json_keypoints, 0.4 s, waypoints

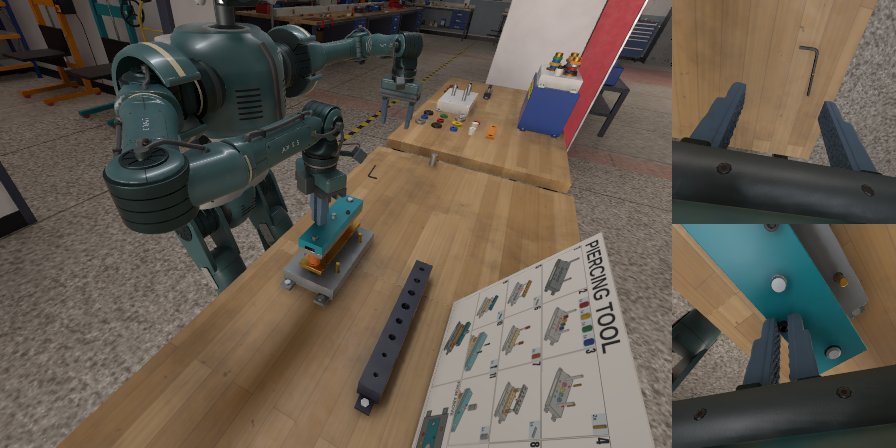R 349 -125 137, 1 0 -100, 92 -39 1, 9. L 338 346 205, 0 1 -100, -100 -1 0, 65. Base. Camera 626 -613 549, -35 72 -61, 88 47 6
{"right": {"points": [347.8, -124.9, 256.9, 335.8, -119.3, 136.8, 362.5, -130.8, 137.1]}, "left": {"points": [338.7, 345.4, 325.4, 295.8, 345.8, 205.6, 380.6, 346.8, 205.2]}, "base": [0.0, 0.0, 0.000]}

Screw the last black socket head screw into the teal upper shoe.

{"right": {"points": [346.9, -124.6, 256.9, 339.9, -119.4, 136.8, 356.5, -130.6, 137.0]}, "left": {"points": [338.6, 345.5, 325.4, 295.8, 345.9, 205.6, 380.4, 346.9, 205.3]}, "base": [-0.2, 0.1, 0.000]}
